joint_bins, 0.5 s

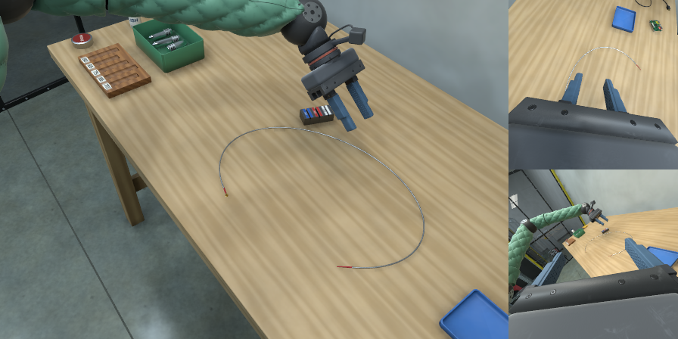R joints 42 40 -18 137 -97 52 17, 599 -82 284, 35 93 -7, 89 -36 -27, 110. L joints -47 123 35 89 162 -54 98, 844 423 149, 22 -71 -67, -97 -25 -5, 40. Torso joints 521. Camera 381 -43 692, 31 60 -74, 89 -46 0

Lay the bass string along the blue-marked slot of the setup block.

129 128 128 129 127 128 129 255 88 166 148 87 95 101 132 69 128
